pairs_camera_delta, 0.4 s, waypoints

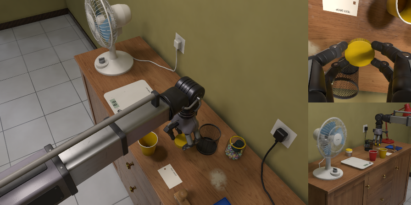R 104 136 940, 0 69 73, -66 -55 52, 40, tips 19 -28 146, 18 28 146, -18 29 146, -18 -28 146. Camera 868, 0 -69 -73

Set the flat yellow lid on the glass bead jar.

position x=+0 y=-28 z=-30 grip=-14 thumb thumb_x=+0 thumb_y=+9 thumb_z=-2 index index_x=+0 index_y=-13 index_z=-3 middle middle_x=+0 middle_y=-13 middle_z=-4 ring ring_x=+0 ring_y=+13 ring_z=-4
